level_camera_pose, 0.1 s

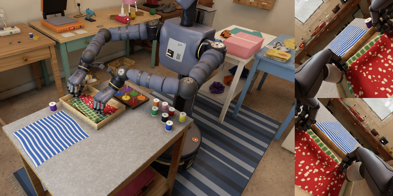R -329 691 933, -7 99 -13, -44 -14 -88, 0, tips 16 45 121, 21 59 125, 4 58 124, -13 54 122, -27 56 110. L -190 690 818, -11 99 -8, 78 14 61, 0, tips 16 -43 122, 20 -57 125, 4 -54 124, -12 -51 122, -28 -53 110. Base. Camera 1525, 4 59 81, 100 -7 0
R418673483493599487456486412000t500500500i500500500m500500500r500500500l500500500 L453672454489599492578514561000t500500500i500500500m500500500r500500500l500500500 B500500500

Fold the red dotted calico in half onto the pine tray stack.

R417674483493599487455485412000t501512495i499489496m500495498 L452673454489599492578514561000t501485493i499512495m500504498
